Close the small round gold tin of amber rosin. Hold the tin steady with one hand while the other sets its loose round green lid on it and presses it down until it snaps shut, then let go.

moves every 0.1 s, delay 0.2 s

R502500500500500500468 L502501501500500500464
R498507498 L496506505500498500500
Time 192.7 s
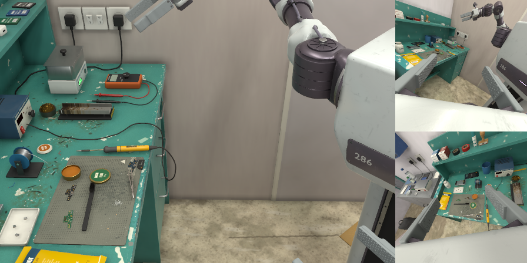C536 R464595479421550464468517593104e564595530 L546620343454508588588498546104e640643286

R492519496501499500500 L485514512499496500500
R486531494502499501500 L475522519499494499500
R481539493502499501500 L467527524499492499500
R480543492503499500500 L465530527498491499500
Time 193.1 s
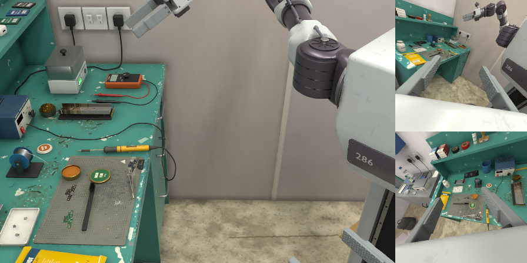C536 R462601478422551464467516593082e563597530 L542624346451509586587498550083e638645287

R480545491503499500500 L465531527498491499500
R480544491503499501500 L465531526498491499500
R480545492503499501500 L464532527498491499500
R480545492503499501500e476521495 L464531527498491499500
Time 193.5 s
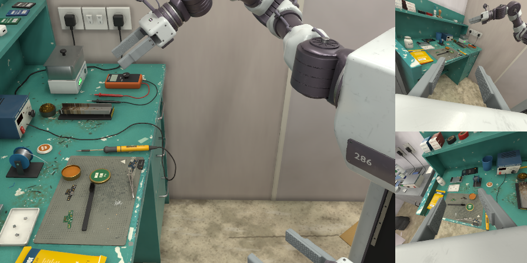C536 R452620474422552465466512593072e557606530 L526637358441511580580497560068e629654293

R480545492502499501500e476520494 L465531527498490499500
R480544492502499500500e476517494 L464531527498490499500
R480544492503498500500e473515492 L465531527498491499500
R479544492503498501500e472514491 L465531526498491499500
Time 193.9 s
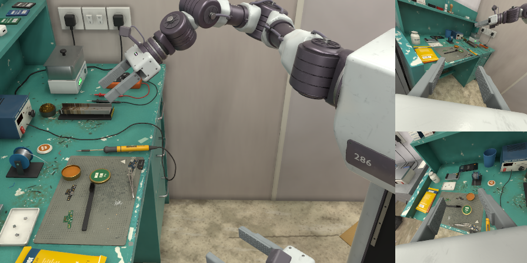C536 R442639470422552465464509593072e551614529 L510650369431514571572498570068e618663303

R479544492503499501500e472512491 L464532525498490499500
R479545493503499501500e471510490 L464532526498490499500
R478544492503499501500e466509487 L465532526498491499500
R480541493e467507487 L466530524498491499500
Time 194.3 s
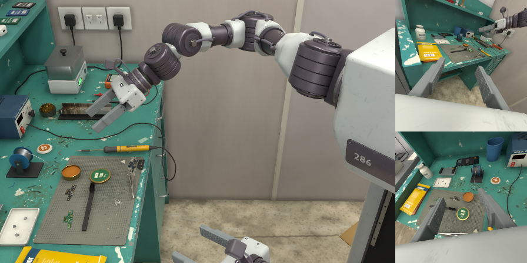C536 R432658467423553465462504592072e544620526 L493663380423517561562499578068e608671317

R482537493502499500500e466504486 L469528521499491499500
R485530494502499500500e468502486 L474523516499493499500
R488521495502500501500 L481519512499494499500
R493513497501500501500 L489512506
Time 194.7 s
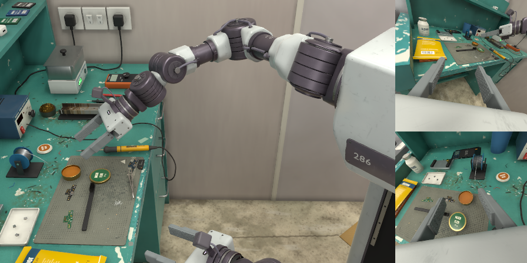C536 R423675463424555466460501592072e534624522 L479675390417520552553499585068e600676332

L497506502
hold
L502500500
hold
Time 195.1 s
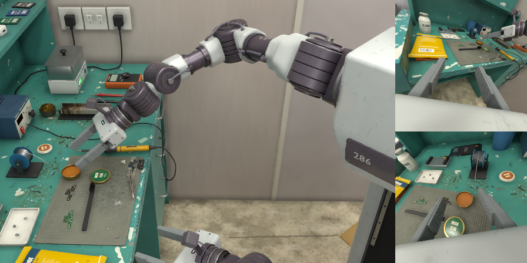C536 R419680462423554466460500592072e529624520 L474679393415521548549500587068e597677339

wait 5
L502500500
L503500500
hold
hold
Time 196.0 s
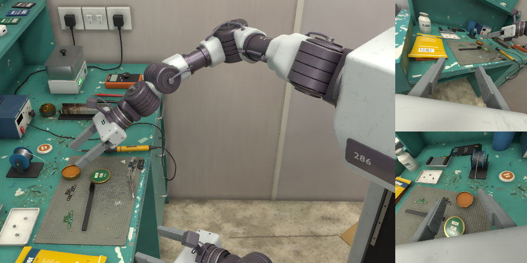C536 R419680462423554466460500592072e529624520 L474679393415521548549500587068e597677339

R501501499
R495509497
R490517495
R491517496
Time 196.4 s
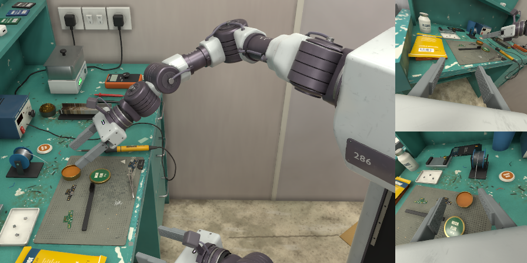C536 R419680462423554466460500592072e529624520 L474679393415521548549500587068e597677339

R495511499
R497506503500501500500e471476488 L502499500
R499508499500500500494e461461483
R501512494e460469478
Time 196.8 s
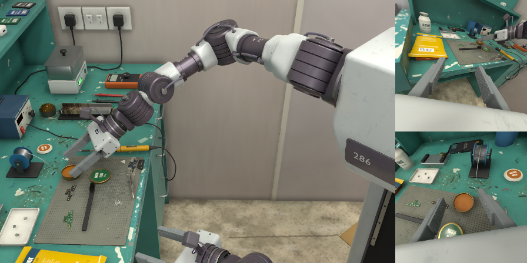C536 R415687461423554466460500592072e523624517 L474680393415521548549500587068e597677339

R501511494e466484478
R501505498
hold
R503498500
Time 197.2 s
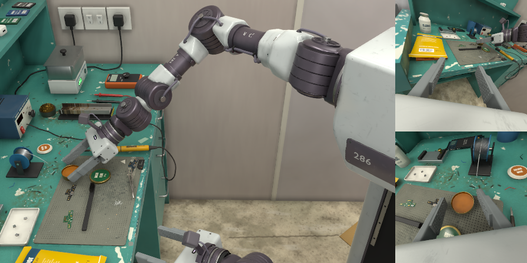C536 R413691460423554466460499591066e514613513 L474679393415521548549500587068e597677339

R504499500499500500460
R503499500499500500460
R503499500500500499460
R503499499500500499460
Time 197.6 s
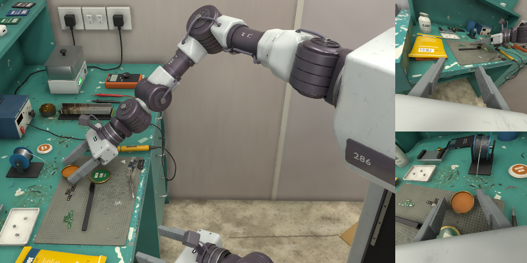C536 R413692460423554466460500591065e513613512 L474679393415521548549500587068e597677338

R503499500500500500460
R503499500500500500490
R503499500500500500490
R503499500500501500490
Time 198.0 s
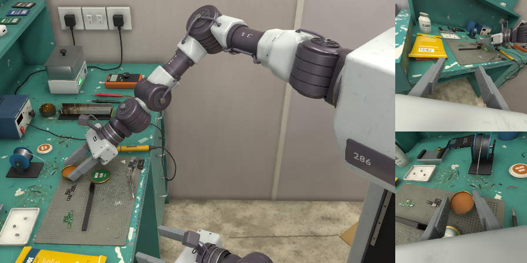C536 R413692460423554466459500591049e513612512 L474679393415521548549500587068e597677338

hold
hold
hold
hold
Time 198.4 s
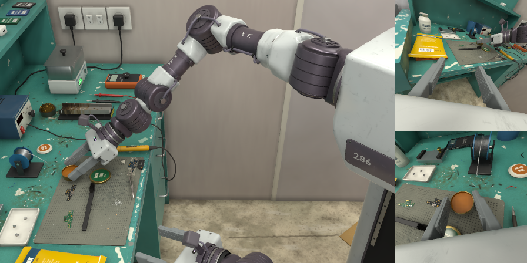C536 R413692460423554467460500592049e513612512 L474679393415521548549500587068e597677338

hold
hold
R504499500
hold
R504499500
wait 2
R506486495
R510473487500498500500e497493499
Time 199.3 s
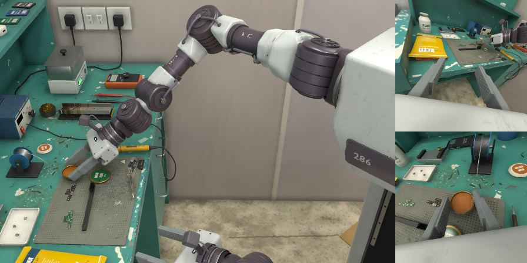C536 R413692460423554467460500592049e513612513 L474679393415521548549500587068e597677338

R520469472500492500500e498489500
R528473459500486499500
R532479451499483500500
R534486449499482500500
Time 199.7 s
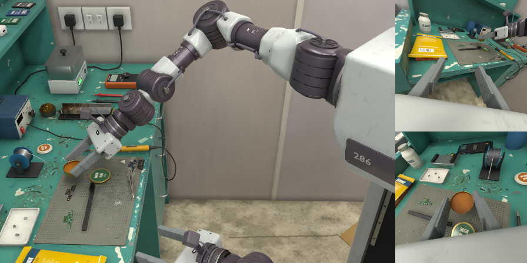C536 R419682452426554461453499588049e517611515 L474679393415521548549500587068e597677338

R536491447500482500500
R537494446500481500500e481499487
R537497447500481500500e478501484
R536499448499482500500e475499482
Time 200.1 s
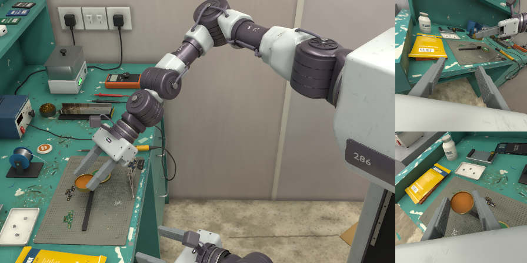C536 R433676430438555443432499573049e517609516 L474679393415521548549500587068e597677338

R533501454499484499500
R530502461500486499500
R518501478500492500500 Le489491494
Le486484483
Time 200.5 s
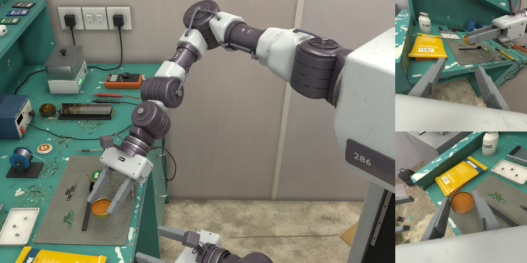C536 R447676409455555430416500554049e511609511 L474679393415521548549500587068e597677339

R502500500 Le483480478
Le482478479
L502500500e481477481
Le480475484
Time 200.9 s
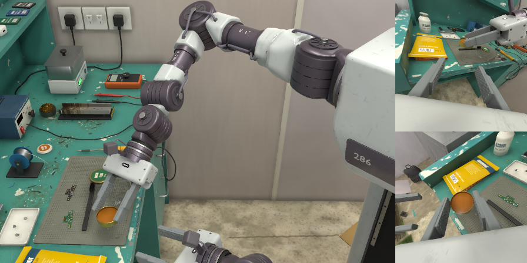C536 R450677405458555427413500550049e508608509 L474679393415521548549500587068e595673331

R503499498 L498501502e478477491
R508500491500499500500 L487502509e473484510
R511501486 L476504517e468489527
R507501491500499500500 L469504522
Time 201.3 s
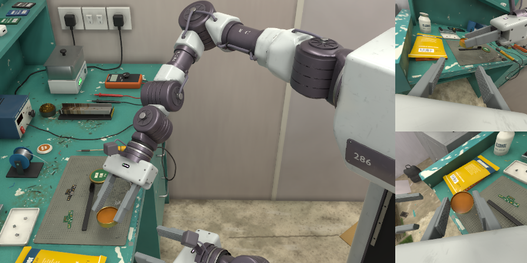C536 R451676405458555427413500550049e508608509 L473680393415521548549500587068e590664322

L468504522
R502500500 L471501520
L477500516
L484500511
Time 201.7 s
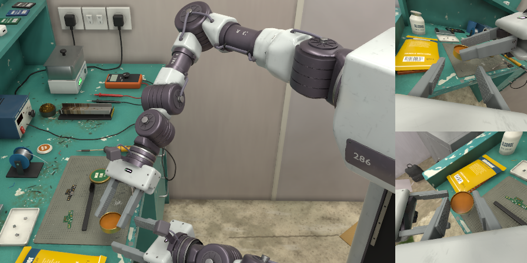C536 R452677402459555427413500549049e506608507 L459681402415521548549500587068e579661333

L490500507
L497499503
L501499501
hold
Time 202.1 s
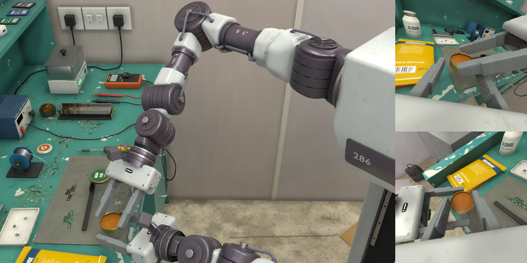C536 R453677401459555427413500549049e506608507 L451681406415521548549500587068e572657342

L503500500500500500460
L503500500500500500460
L502500500500500500460
L502499500500500500460
L503499500500500500460
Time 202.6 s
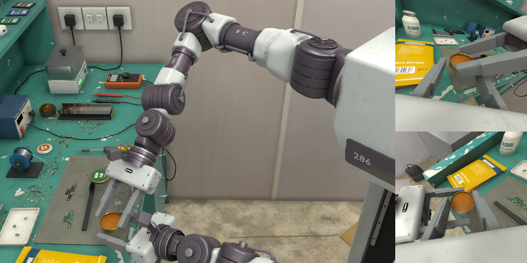C536 R453677401459555427413500549049e506608507 L451681406415521548549500587060e571657343

L503499500500500500490
L503499500500500501490
L503499500500500501490
hold
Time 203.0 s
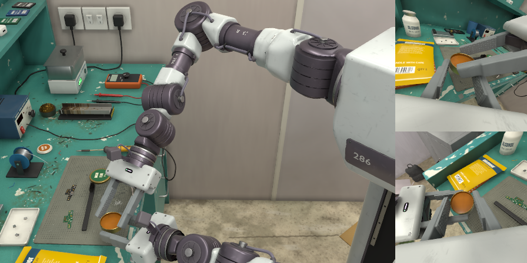C536 R453677401459555427413500549049e506608507 L451681406415521548549500587048e571657343

hold
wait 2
R501500500500500500523
hold
hold
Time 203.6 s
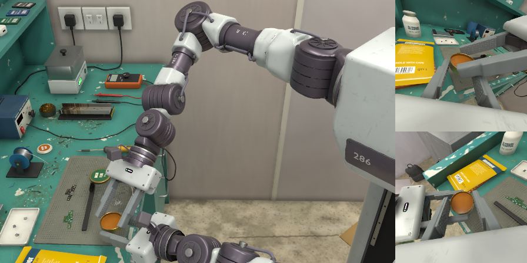C536 R453677401459555427413500549049e506608507 L451681406415521548549500587048e571657343

hold
L502500500
hold
R503496502
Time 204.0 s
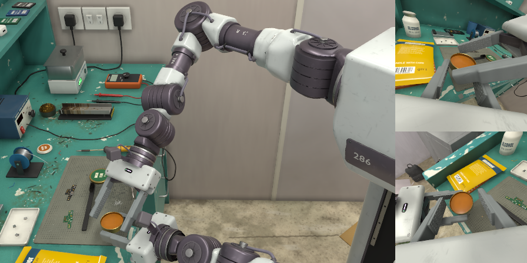C536 R453677401459555427413500549072e506608507 L451681406415520548549500587048e571657343

R503485509
R502476519500501500500
R497478534500505500500
R491485546501508499500
R488494552501509499500
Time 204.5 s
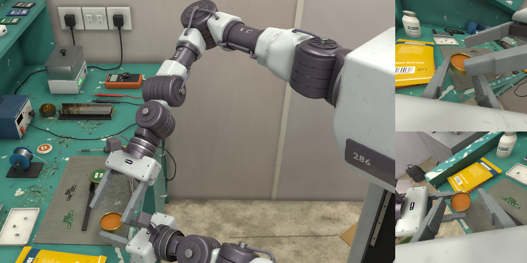C536 R453671405459555427413500549072e511608511 L451682406415520548549500587048e571657343

R486501552501509499500
R485506552501509499500
R484509553500510500500
R485514552500510500500e507503503
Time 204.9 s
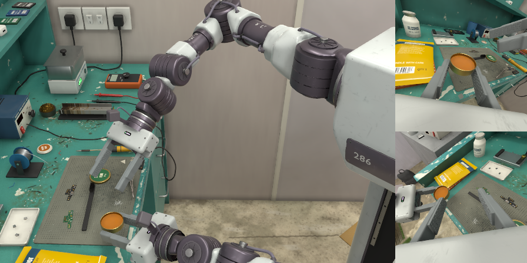C536 R447668426451556433420500559072e525608520 L451681406415520548549500587048e571657343

R486518548501509500500e501507500
R488521541501508500500
R491523533501507500500
R495523522501506500500
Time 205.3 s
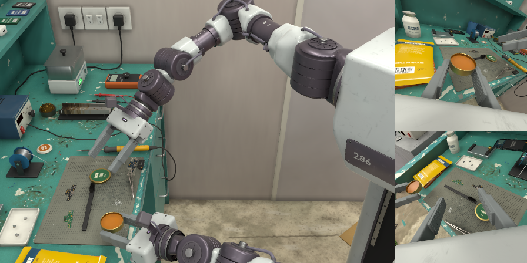C536 R440674448442557441429500570072e533609524 L451681406415520548549500587048e571657343

R498518513
R500509506
R502502501
hold
